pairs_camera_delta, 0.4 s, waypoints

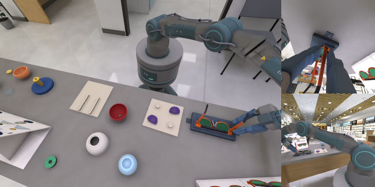R 406 155 586, -51 45 73, -13 80 -58, 21. Base. Camera 644, -5 -55 -83

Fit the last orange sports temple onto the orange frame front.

position x=+30 y=-47 z=-33 rotation rx=-1.2 ry=-11.5 rz=-18.4 | base forward=+0 left=+0 turn_left=+0.0
